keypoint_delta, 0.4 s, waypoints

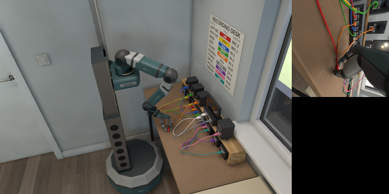R 63 1206 1176, 20 74 -64, 96 0 29, 11, tips 15 28 124, 15 65 126, 7 43 74. Base. Camera 1219, -5 60 80, 100 9 0

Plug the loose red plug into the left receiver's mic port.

R528477467456544570450544552t501501500i500499499m500500500 B500500500
